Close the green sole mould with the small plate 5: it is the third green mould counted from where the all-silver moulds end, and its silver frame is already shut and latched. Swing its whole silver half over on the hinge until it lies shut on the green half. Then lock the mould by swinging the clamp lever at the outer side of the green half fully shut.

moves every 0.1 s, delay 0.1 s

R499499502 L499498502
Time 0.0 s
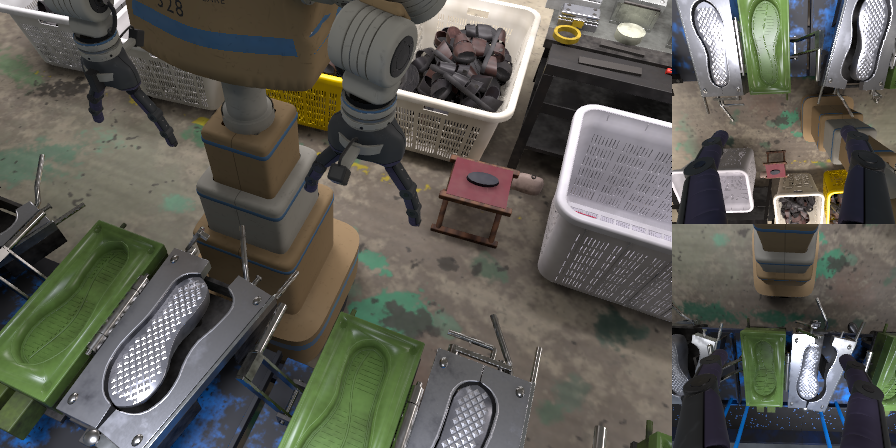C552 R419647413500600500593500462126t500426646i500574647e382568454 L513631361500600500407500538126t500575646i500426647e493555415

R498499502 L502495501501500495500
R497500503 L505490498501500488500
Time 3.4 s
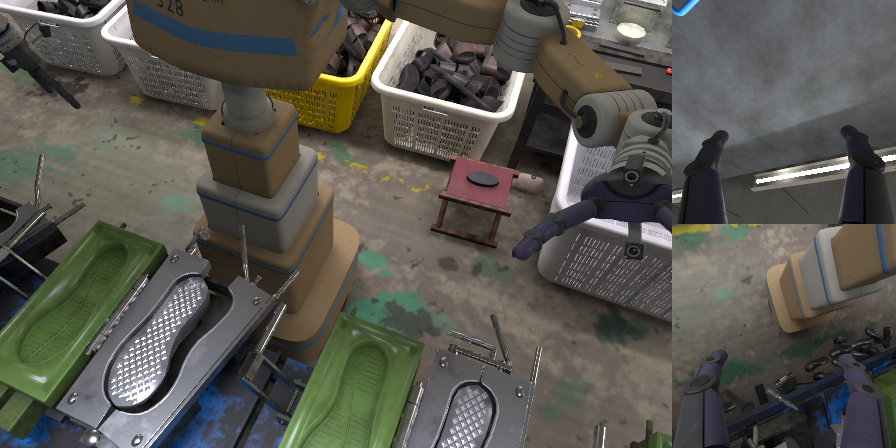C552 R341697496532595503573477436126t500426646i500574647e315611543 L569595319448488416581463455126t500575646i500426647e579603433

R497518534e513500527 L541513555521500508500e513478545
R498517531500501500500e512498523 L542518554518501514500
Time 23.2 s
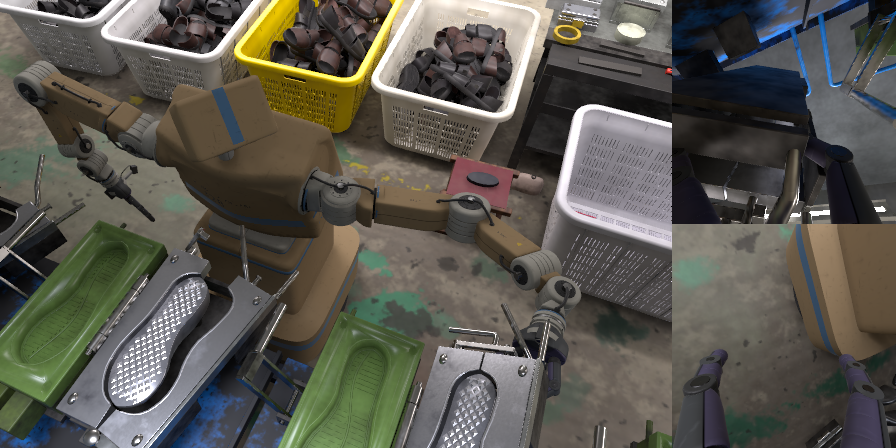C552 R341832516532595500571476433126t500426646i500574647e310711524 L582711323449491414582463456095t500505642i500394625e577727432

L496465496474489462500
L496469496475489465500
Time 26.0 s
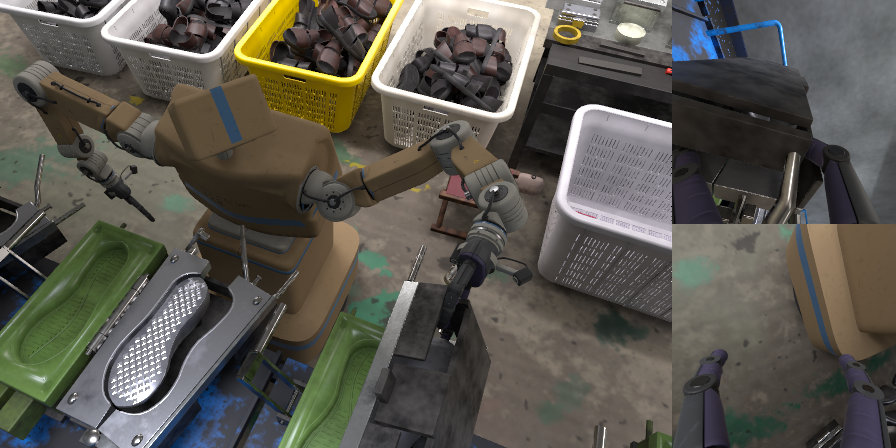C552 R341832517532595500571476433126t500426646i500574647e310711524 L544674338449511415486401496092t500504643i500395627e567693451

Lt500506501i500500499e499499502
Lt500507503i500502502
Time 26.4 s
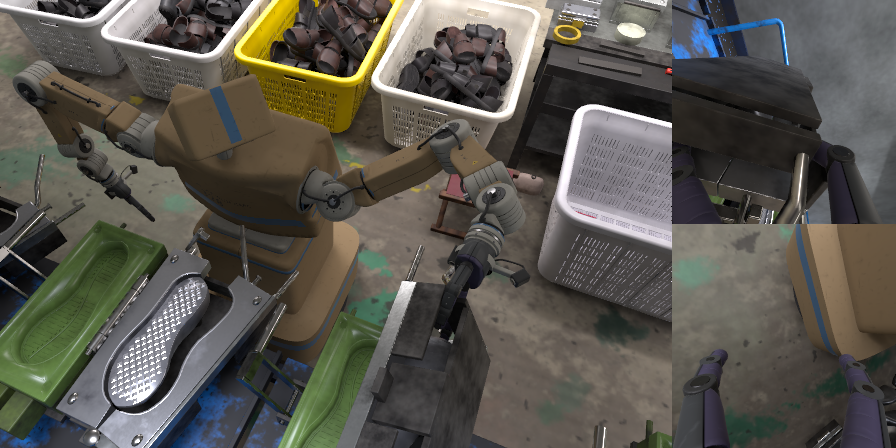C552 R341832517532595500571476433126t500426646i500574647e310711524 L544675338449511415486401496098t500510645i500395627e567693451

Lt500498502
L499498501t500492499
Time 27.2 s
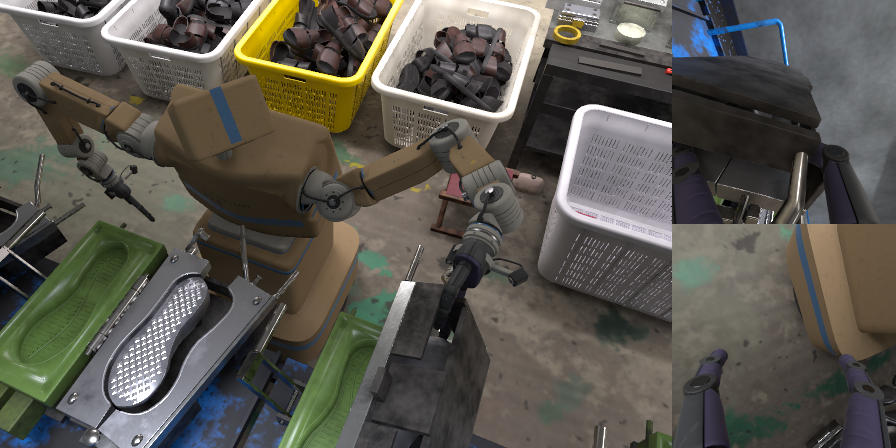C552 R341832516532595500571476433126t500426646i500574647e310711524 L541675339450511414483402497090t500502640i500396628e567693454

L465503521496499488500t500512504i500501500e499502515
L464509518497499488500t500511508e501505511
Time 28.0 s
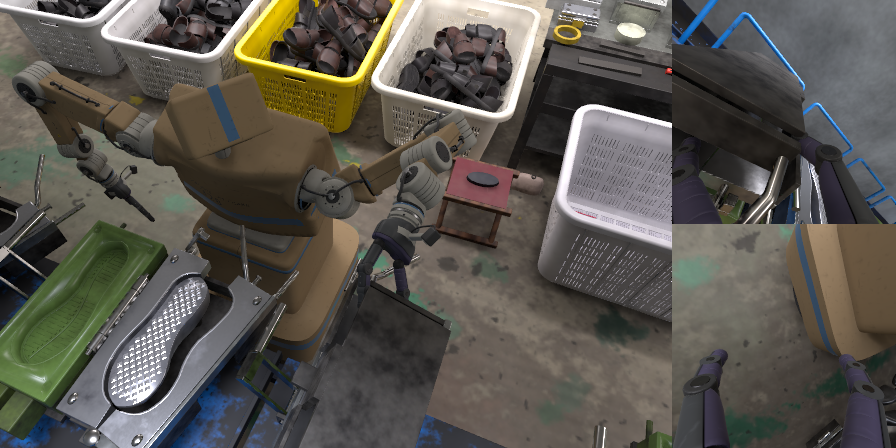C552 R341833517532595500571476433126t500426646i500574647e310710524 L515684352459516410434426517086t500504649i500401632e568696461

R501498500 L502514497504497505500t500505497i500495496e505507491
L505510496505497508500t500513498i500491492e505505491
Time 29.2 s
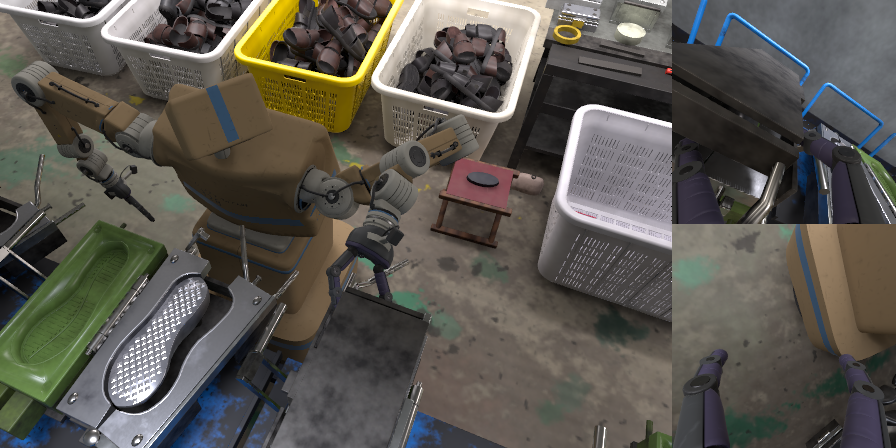C552 R341833517532595500571476433126t500426646i500574647e311710524 L508693354462520410420443521099t500516645i500400631e568697459

L512503497497498503500
L509505498495500496500i500495495
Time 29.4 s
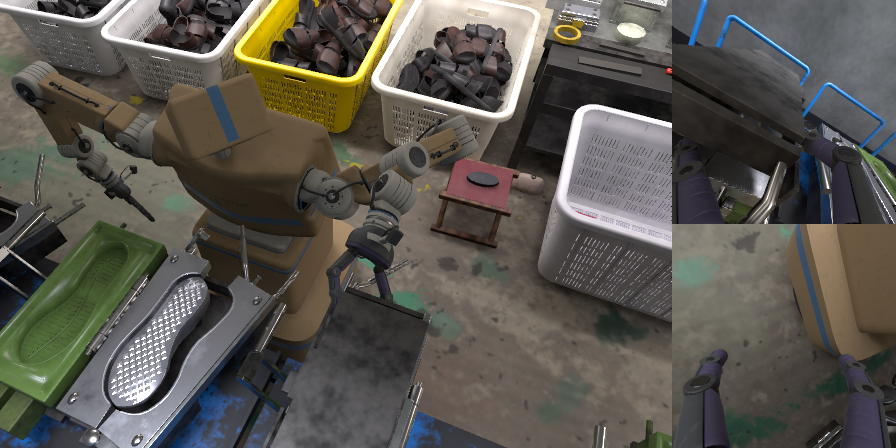C552 R341833517532595500571476433126t500426646i500574647e311710524 L509693354463519409418447523104t500517646i500396628e569698459

L506508500494502489500t500487495i500501500
L502506501496502491500i500506504
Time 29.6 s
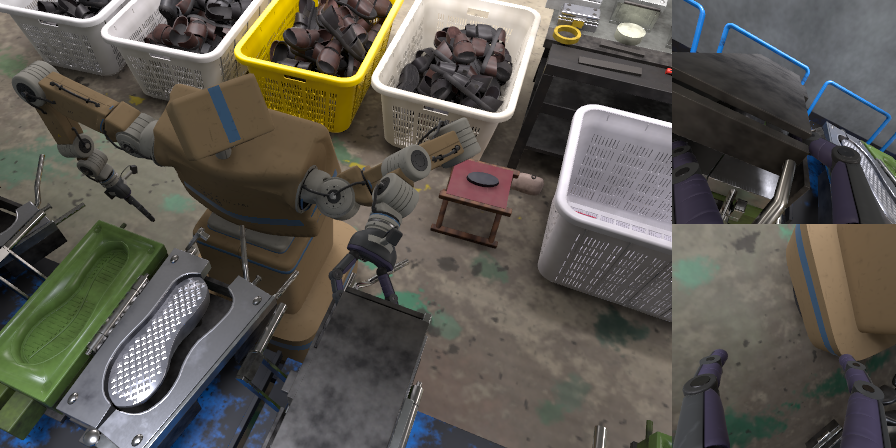C552 R341832517532595500571476433126t500426646i500574647e311710523 L510695354463518409414457526096t500509642i500396628e570699459

Lt500494498i500501500
R500499500 L502500501500500501500t500494498i500497497
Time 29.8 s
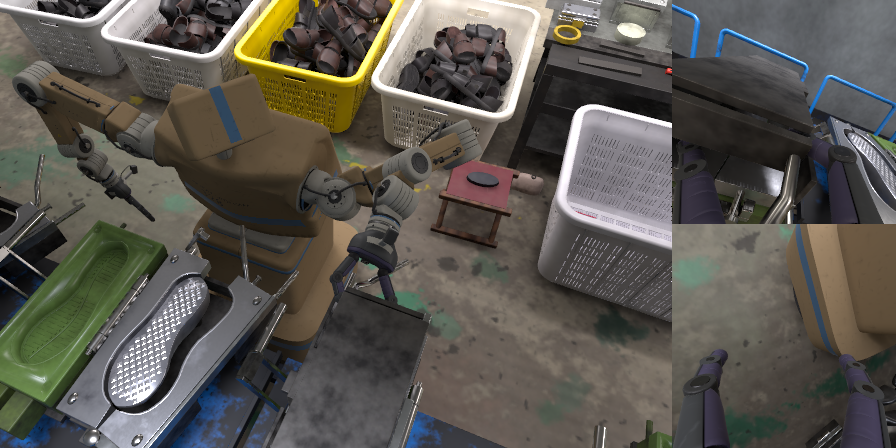C552 R341833517532595500571476433126t500426646i500574647e311711523 L510696354463518409413460528088t500506642i500401633e570699459

Lt500494498
Lt500495498
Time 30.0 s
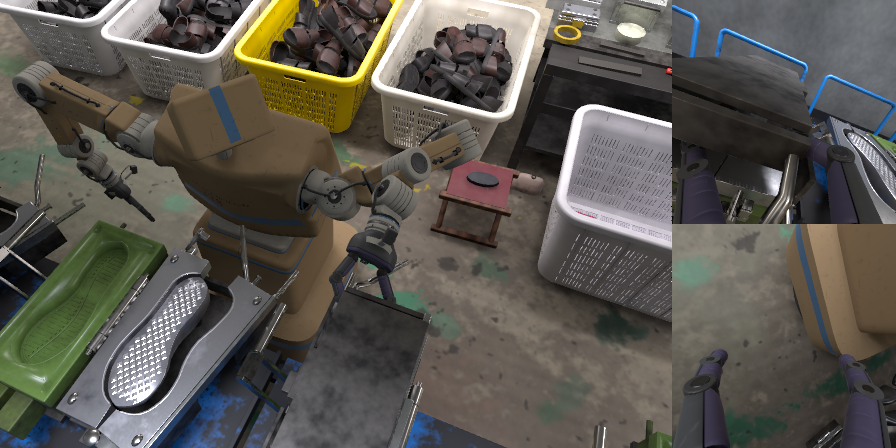C552 R341833517532595500570476433126t500426646i500574647e310711524 L510695354463518409413460528088t500505642i500401632e570700459

L503500501
L499497510504500498500e496494504
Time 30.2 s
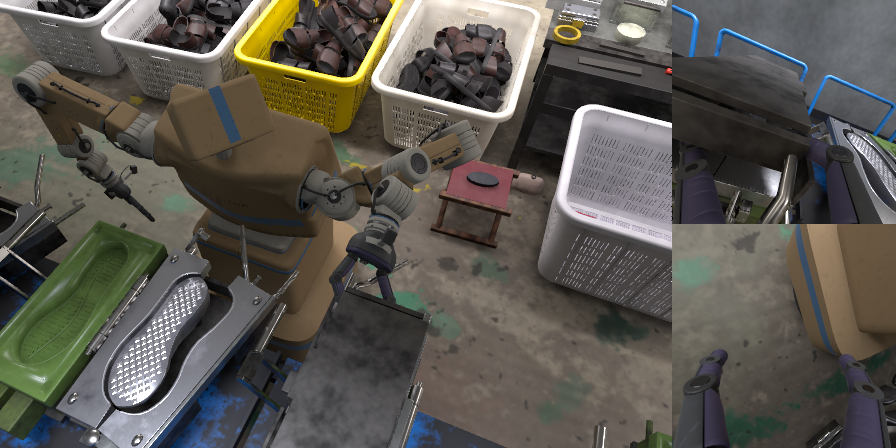C552 R341833517532595500571476433126t500426646i500574647e310711524 L509695354463518409413460528088t500505642i500400632e570700459

L493493523509500493500e491485508
R500499501 L488478536512503496500e491486504
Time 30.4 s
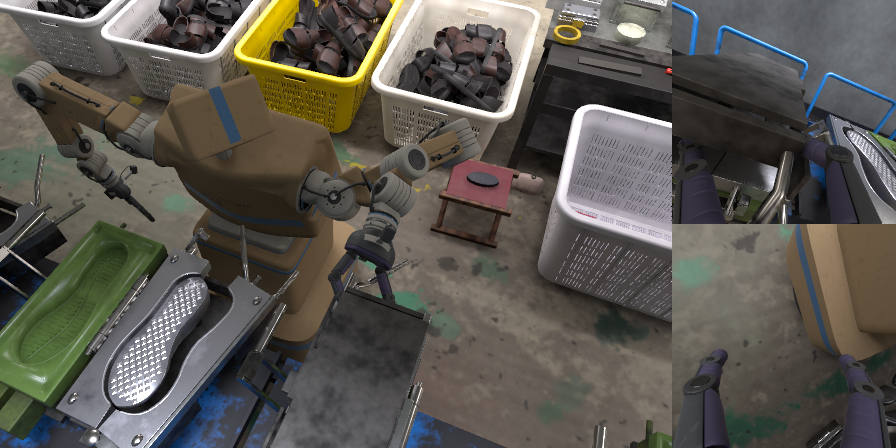C552 R341833516532595500571476433126t500426646i500574647e310711524 L508695358464524410411462526087t500503641i500400631e568697460

L487461541514506504500e494489495
L480450534513511512500e494487487
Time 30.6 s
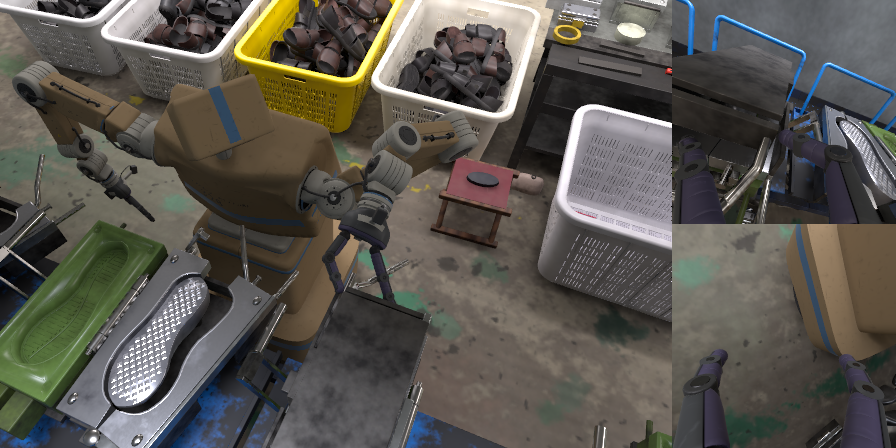C552 R341833517532595500571476433126t500426646i500574647e310711524 L505687367460532414413458525085t500501640i500400631e567695460

L469446521511514518500e492482482
L458454508508511522500
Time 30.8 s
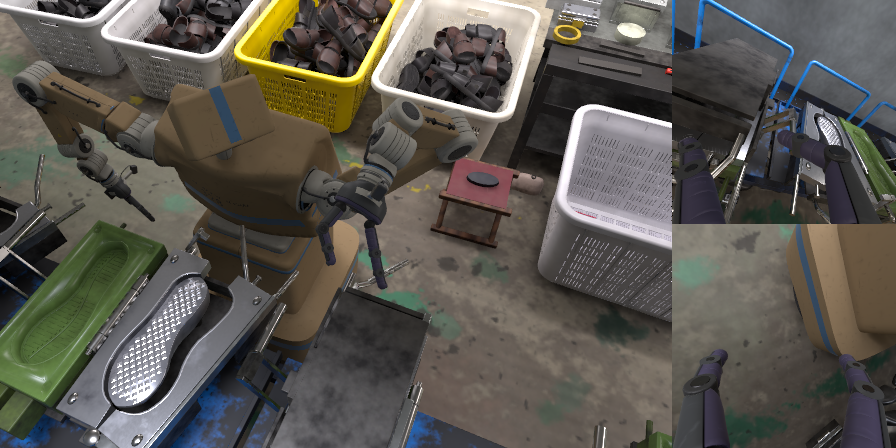C552 R341833517532595500571476433126t500426646i500574647e310711524 L498676372448533421421446529084t500501640i500400631e565691457

L451467499507506524500
L445483492507501526500
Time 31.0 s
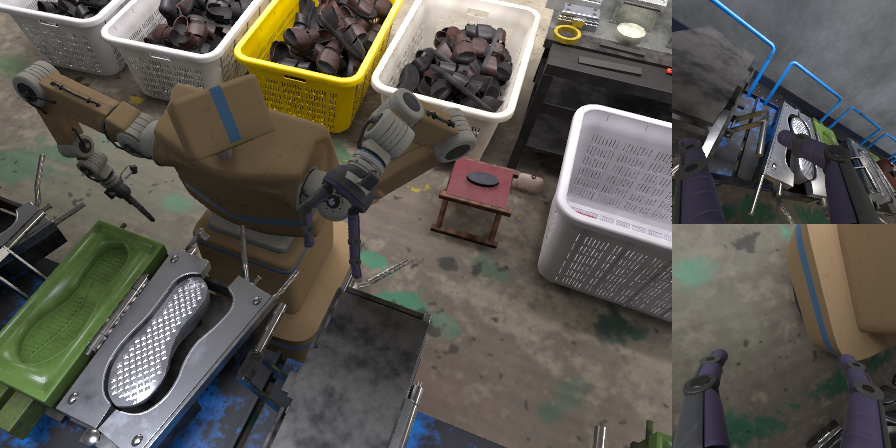C552 R341833517532595500571476433126t500426646i500574647e310711524 L488669372440528425432432529084t500501640i500400631e563687453

L443498488508497527500
L445514481507494525500
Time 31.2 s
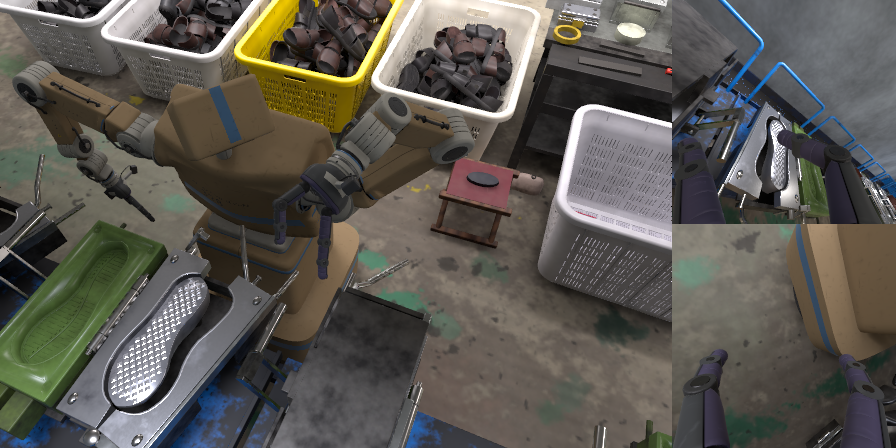C552 R341833517532595500571476433126t500426646i500574647e310711524 L475668369437521425446419523084t500501640i500400631e560683448

L450527474506493522500e477479469
L463534474505493518500e481487461
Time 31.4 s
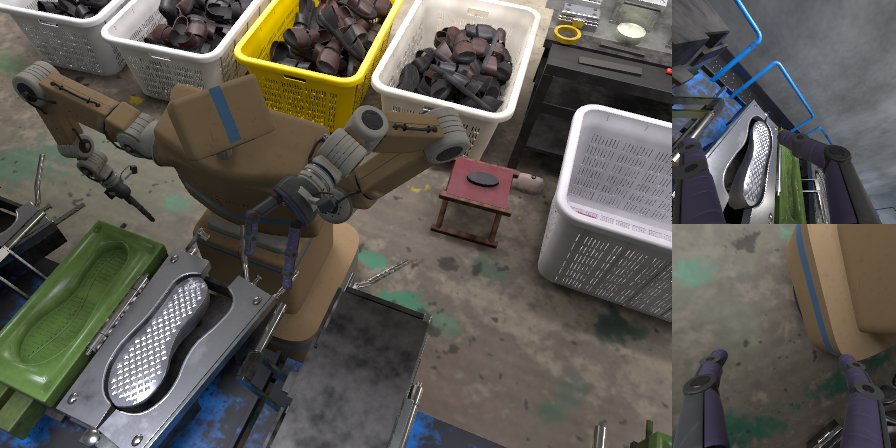C552 R341833517532595500571476433126t500426646i500574647e310711524 L465673364439515423457411517084t500501640i500400631e555679443

L479537477503495513500e488496462
L495532484501497507500e497503472
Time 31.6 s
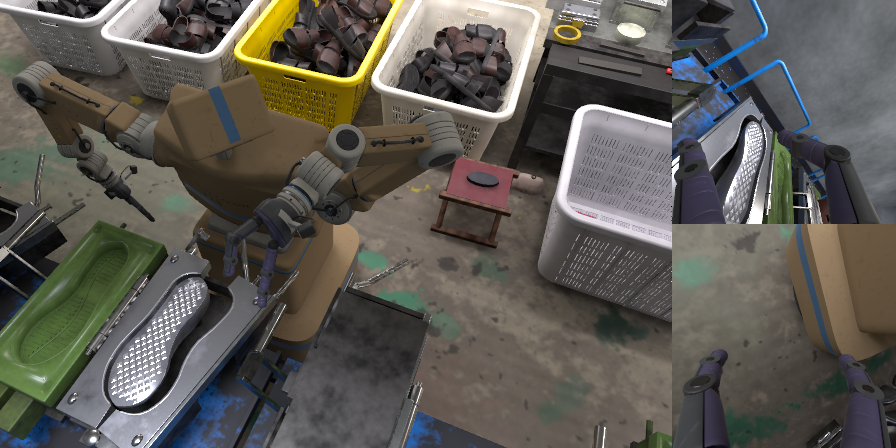C552 R341833517532595500571476433126t500426646i500574647e310711523 L459681358441511420465407512084t500501640i500400631e552677435

L503526490
L510515492
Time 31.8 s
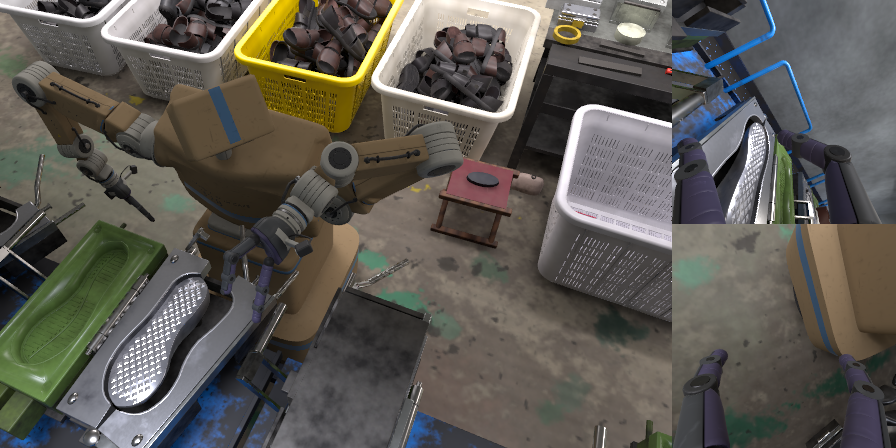C552 R341833517532595500571476433126t500426646i500574647e310711524 L460687356441510420467406512084t500501640i500400631e553679431

L517502491
L522492489
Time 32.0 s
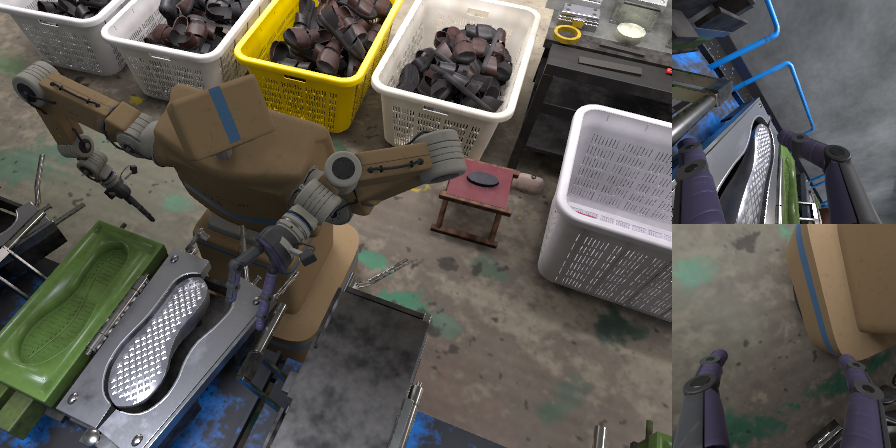C552 R341833517532595500571476433126t500426646i500574647e310711524 L463688354441510420467406512084t500501640i500400631e556682430

L525489487i500496496
L528492485i500498497
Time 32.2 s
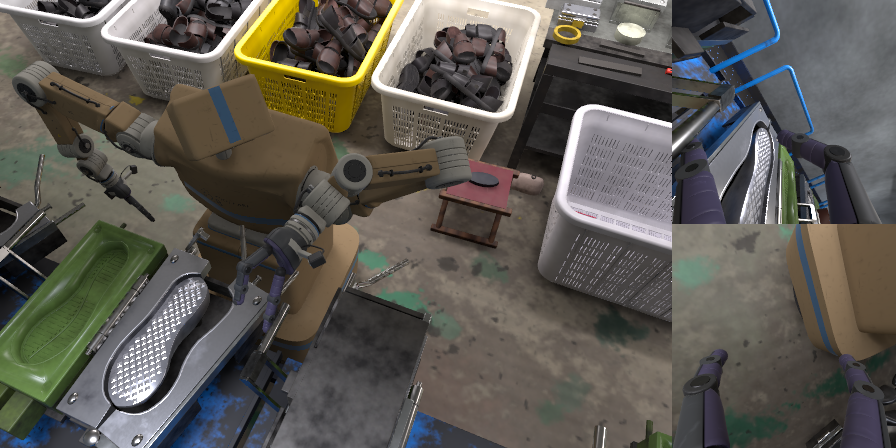C552 R341833517532595500571476433126t500426646i500574647e310711524 L467685352441510420468406512082t500501640i500402633e559686429

L528496485
L527499486
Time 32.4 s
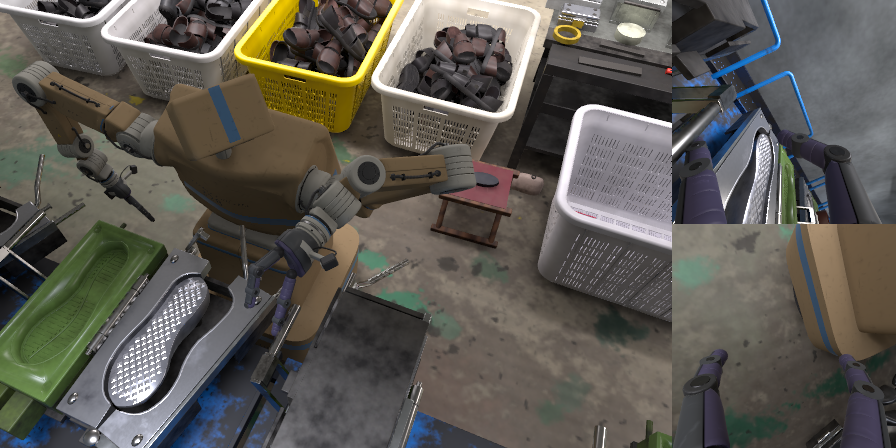C552 R341833517532595500571476433126t500426646i500574647e310711524 L472685349441510420468406511079t500501640i500405635e563690428

L525498489
L522499491
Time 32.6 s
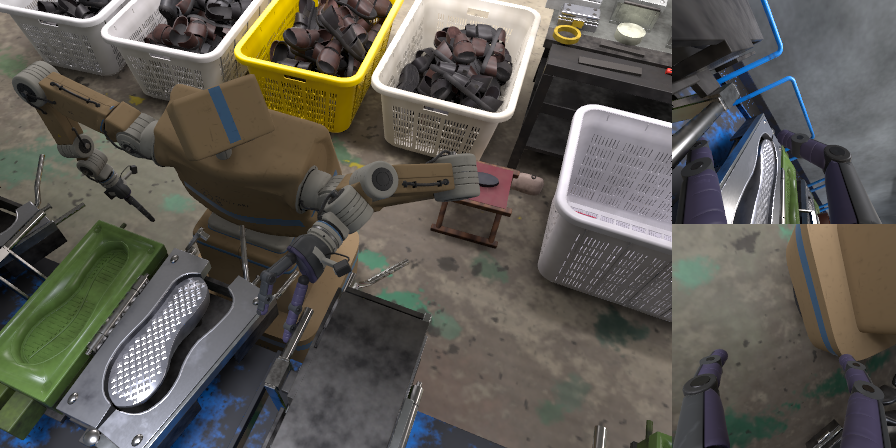C552 R341833517532595500571476433126t500426646i500574647e310711524 L477684347441510420468406512079t500501640i500405636e565694427

L519500493
L514501494i500493493
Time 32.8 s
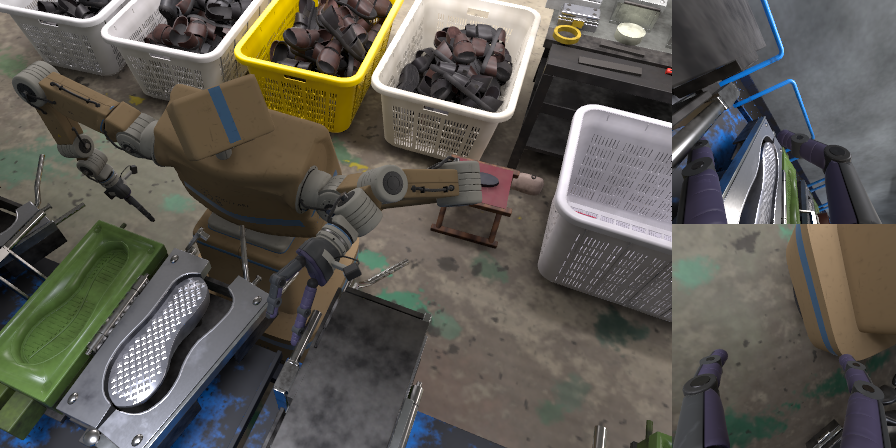C552 R341833517532595500570476433126t500426646i500574647e310711524 L479684346440510420469405511077t500501640i500407637e567697427

L513500494499499498500
L511500494i500490491
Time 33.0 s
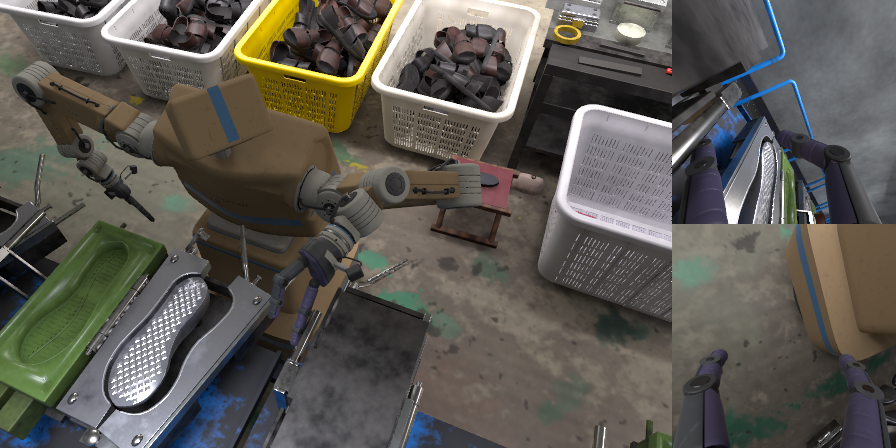C552 R341833517532595500570476433126t500426646i500574647e310710524 L480684346441510420471405509075t500501640i500409639e567698426

hold
L509500495t500507502i500502498
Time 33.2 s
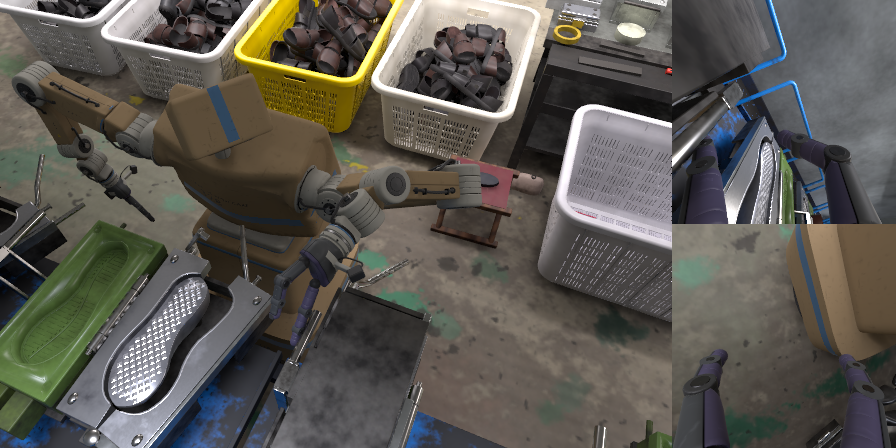C552 R341833517532595500571476433126t500426646i500574647e310710524 L480684346441510420473404509075t500501640i500409639e567698426

L500499499t500549507i500542505
L487498504t500564507i500528506
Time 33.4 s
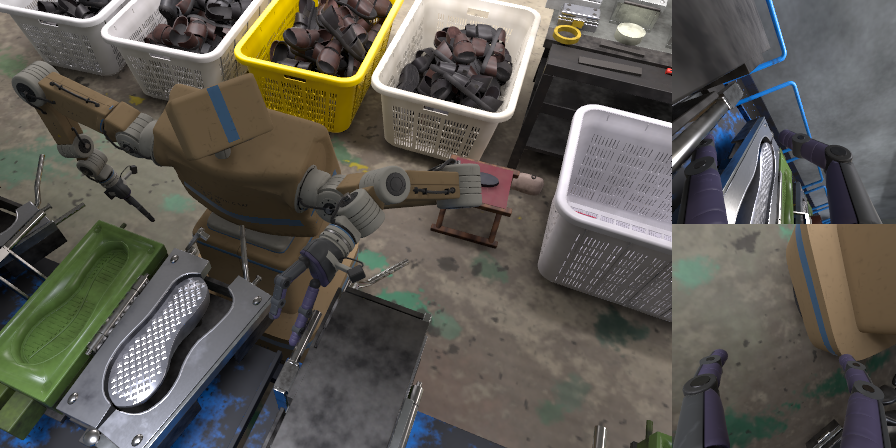C552 R341833517532595500571476433126t500426646i500574647e310710524 L480684346442510419472404508073t500514644i500424645e567697427

L477489513t500557503i500514503
L473477520t500530499i500490502
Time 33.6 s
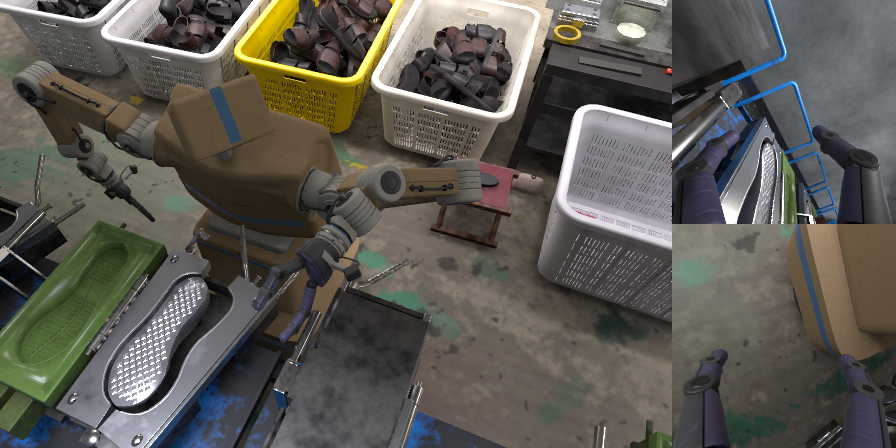C552 R341832516532595500571476433126t500426646i500574647e311711523 L476683347442510419469405510104t500561648i500440646e564691428

R500499501 L478469521t500511498i500487500
L482465519t500506498
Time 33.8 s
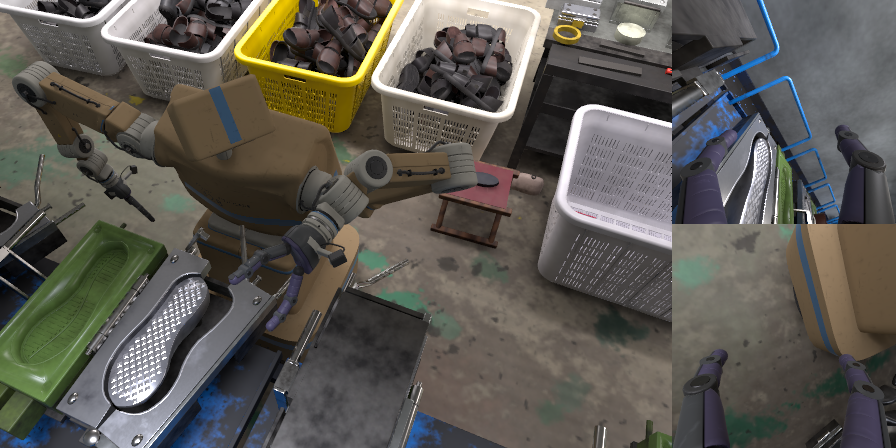C552 R341833517532595500571476433126t500426646i500574647e311711523 L471677352442511419468406511124t500571647i500431647e559685432

L487468516
L492477511i500498500
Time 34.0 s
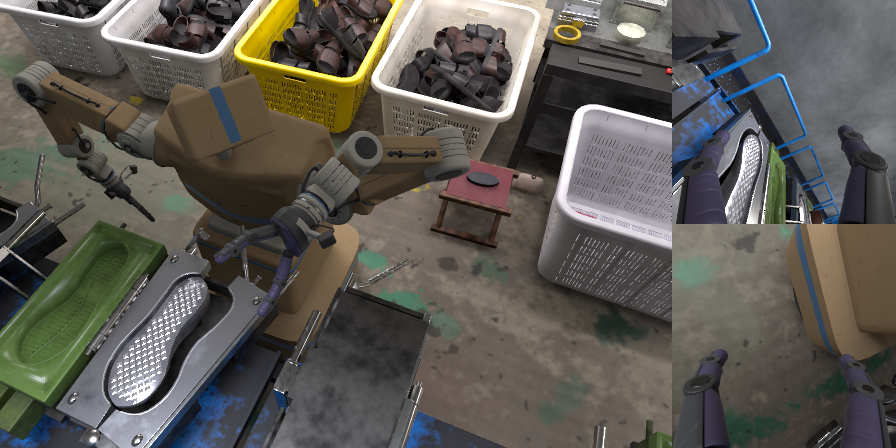C552 R341833517532595500571476433126t500426646i500574647e311710523 L467670355442511420467406511126t500574646i500427646e556680435

L496486507
hold
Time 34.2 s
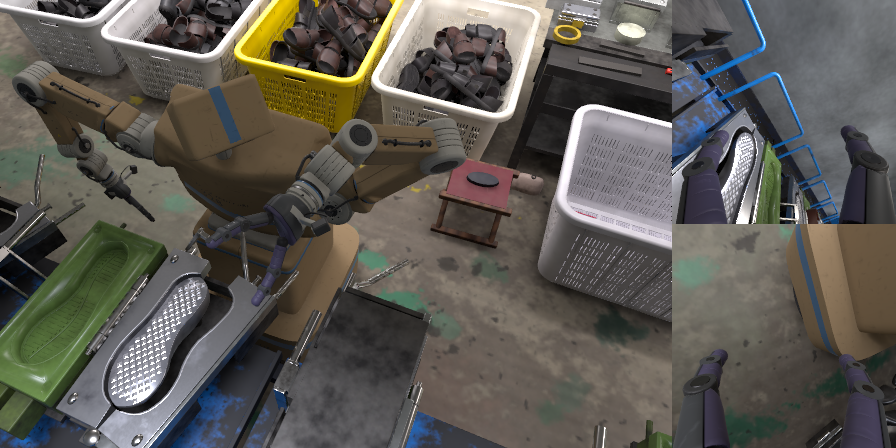C552 R341833517532595500571476433126t500426646i500574647e311711524 L466667356441511420467406511126t500575646i500426646e554678436

L501497501
hold
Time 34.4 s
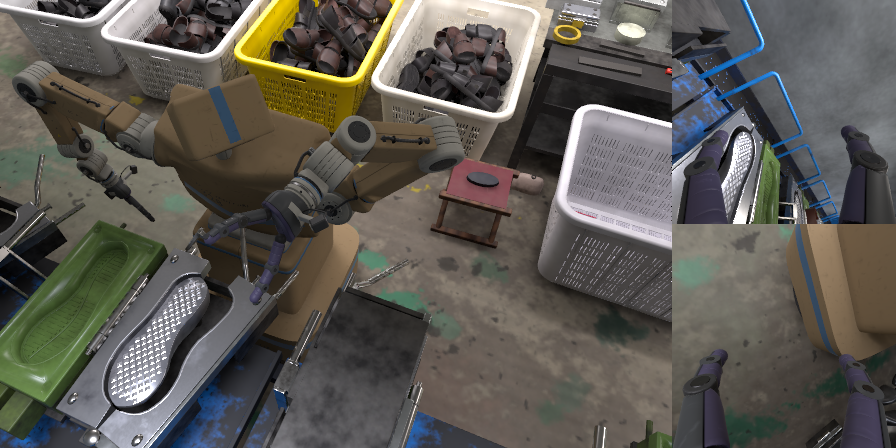C552 R341833517532595500571476433126t500426646i500574647e310711524 L466667357441511420467406511126t500575646i500426647e554678437

R500499501
hold
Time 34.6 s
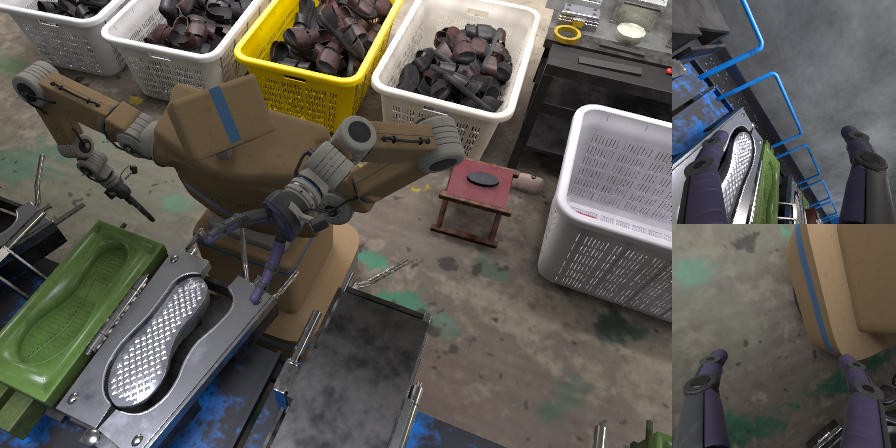C552 R341833517532595500571476433126t500426646i500574647e310711524 L466667357441511420467406511126t500575646i500426647e554678437

hold
hold
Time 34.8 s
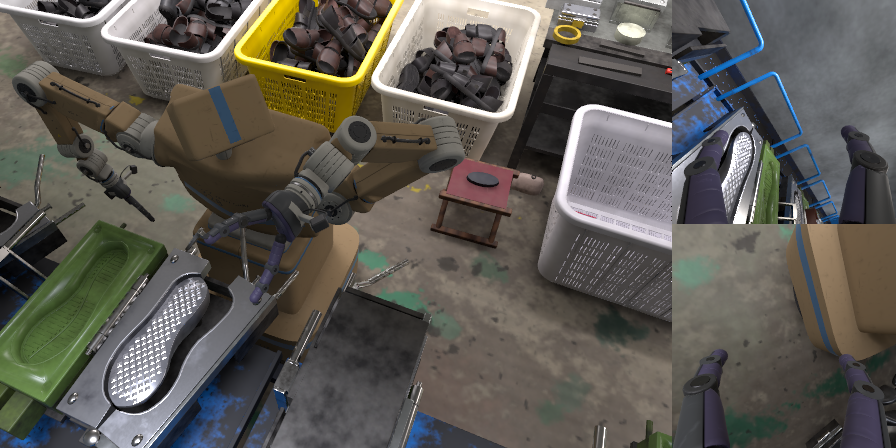C552 R341833517532595500571476433126t500426646i500574647e310711524 L466667357441511420467406511126t500575646i500426647e554678437

hold
hold
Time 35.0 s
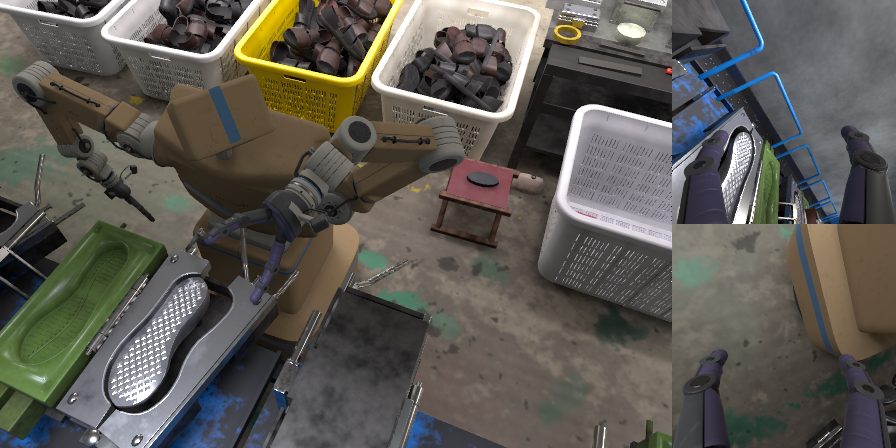C552 R341833517532595500571476433126t500426646i500574647e310711524 L466667356441511420468406511126t500575646i500426647e554678437

hold
hold
